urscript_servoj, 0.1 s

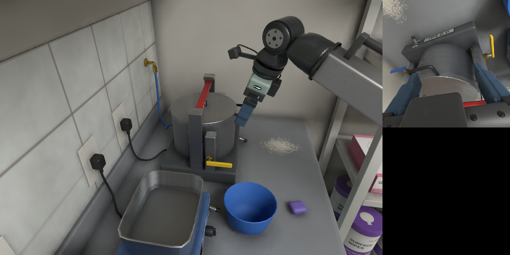R joints -12 112 191 191 0 -92 158, 924 179 1120, 33 7 -94, -53 84 -12, 94. Camera 490 629 1467, 71 -44 -55, -55 -83 -4
servoj([-0.2021, 1.9494, 0.191, 0.191, -0.0001, -1.6087, 2.7616])
rq_move(0)

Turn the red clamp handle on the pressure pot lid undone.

sync()
